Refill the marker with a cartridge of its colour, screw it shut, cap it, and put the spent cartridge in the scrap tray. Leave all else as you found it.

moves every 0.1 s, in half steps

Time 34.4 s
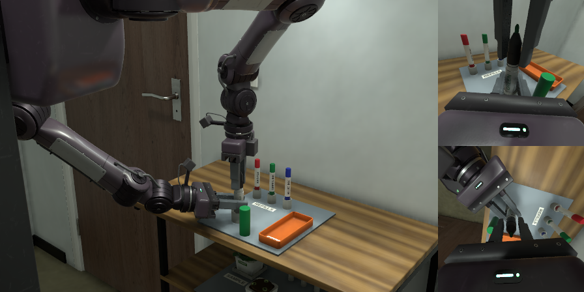C520 R511637545500600501541500591031e533519493 L515649546597518519519500402023e393583524

R499498499500594500500
R499498499500606500500
R497498497500608500500
R497498497500608500500
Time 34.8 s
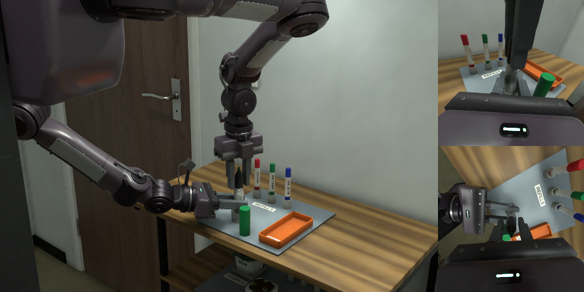C520 R511637545500600500593500536031e535525488 L515649546597518519519500402023e392583524

R497498500500606500500
R499500499500606500500
R499500499500608500500
R496498499500608500500
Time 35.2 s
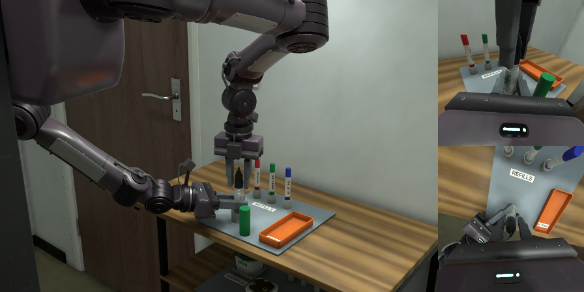C520 R511637545500600500590500456031e535532485 L515649546597518519519500402023e392583524

R496498499500608500500
R499498499500606500500e496520493
R499498499500606500500
R497498500500608500500
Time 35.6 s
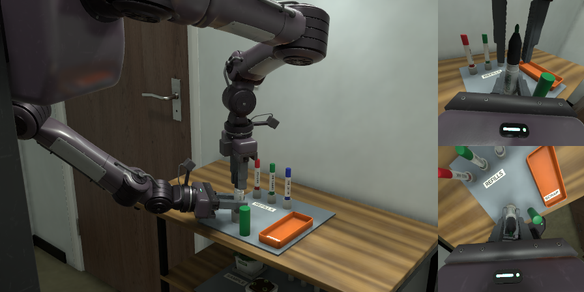C520 R511637545500600500528501404031e535537482 L515649546597517519519500402023e393583524

R497500497500608500500
R497498497500606500500
R497498500500606500500
R497500500500608500500e493518499
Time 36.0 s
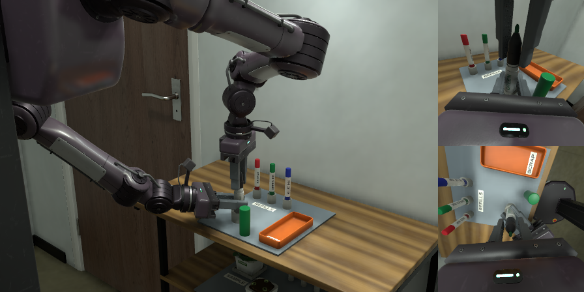C520 R511637545500600500448500414031e534543479 L515649546597518519519501402023e393583524

R497500500500608500500
R499498499500608500500
R497498497500608500500
R496498499500608500500e493508501
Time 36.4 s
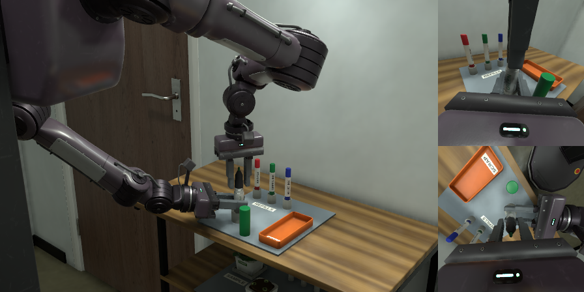C520 R511637545500600500402500481031e532547477 L515649546597518519519500402023e392583524

R497498500500608500500e497500506
R497498500500606500500e497498506
R496498499500608500500e497502503
R497498500500608500500
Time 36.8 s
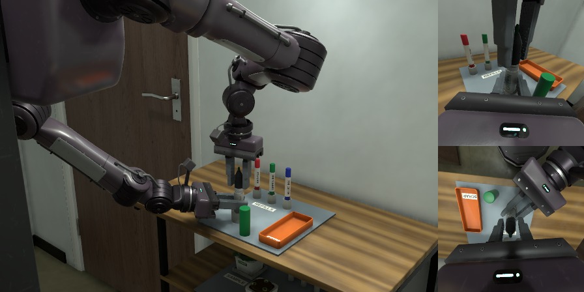C520 R511637545500600500420500560031e532547478 L516649546597517519519500402023e393583524

R499498499500600500500
R497498497500562500500
hold
R497498497500502500500
